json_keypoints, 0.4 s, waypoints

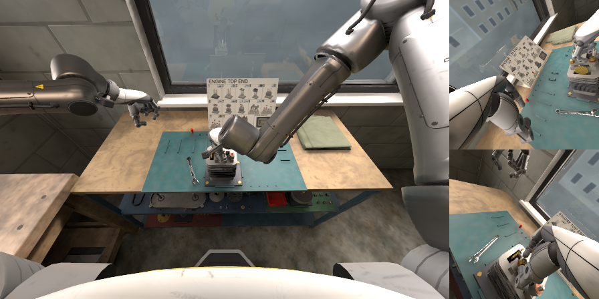R 494 30 211, 4 1 -100, 91 41 4, 9, tips 17 33 122, 18 69 124, 7 47 80, -11 43 71. L 581 287 297, 0 0 -100, -81 58 0, 13, tips 16 -30 123, 18 -72 124, 7 -47 80, -11 -44 71. Base. Head 0 50. Camera 133 2 668, 64 0 -77, 0 -100 0
{"right": {"points": [489.7, 29.3, 331.1, 480.9, 24.4, 210.6, 507.1, 36.1, 211.7], "thumb": [16.8, 32.9, 122.1], "index": [18.2, 68.7, 123.9], "middle": [6.6, 47.0, 80.1], "ring": [-11.1, 43.3, 71.1]}, "left": {"points": [581.3, 286.9, 417.0, 567.3, 296.5, 297.0, 594.5, 277.0, 296.9], "thumb": [16.2, -29.6, 122.6], "index": [17.9, -71.7, 124.0], "middle": [7.1, -46.8, 79.6], "ring": [-10.9, -43.6, 71.2]}, "base": [0.0, 0.0, 0.000], "head": [-0.002, 0.873]}

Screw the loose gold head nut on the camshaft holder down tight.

{"right": {"points": [489.9, 29.8, 332.2, 483.7, 27.2, 211.9, 502.9, 33.9, 212.5], "thumb": [17.4, 39.5, 121.7], "index": [19.0, 61.9, 122.5], "middle": [6.3, 47.5, 79.3], "ring": [-11.1, 43.1, 70.9]}, "left": {"points": [581.4, 287.2, 417.1, 567.6, 296.7, 297.2, 594.3, 277.6, 297.1], "thumb": [16.3, -29.5, 122.6], "index": [17.9, -71.5, 123.9], "middle": [7.1, -46.8, 79.7]}}
